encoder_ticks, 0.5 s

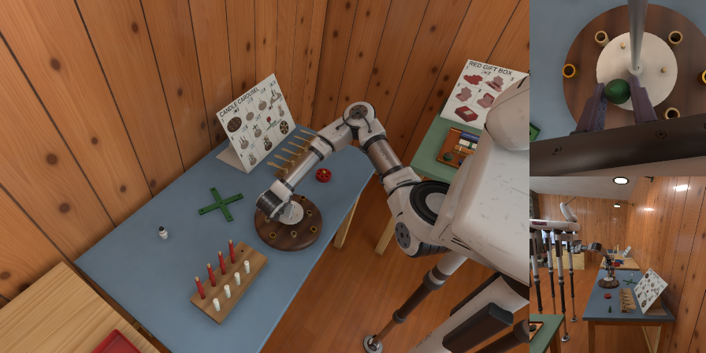R joints 45 103 -115 123 -109 93 -26, 660 -54 99, 15 -55 -82, -97 -26 1, 28. Torso joints 666. Base. Camera 311 548 990, 40 -57 -72, -82 -58 0
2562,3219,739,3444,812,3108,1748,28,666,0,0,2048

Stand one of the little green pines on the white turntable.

2555,3207,723,3439,796,3101,1756,13,666,0,0,2048
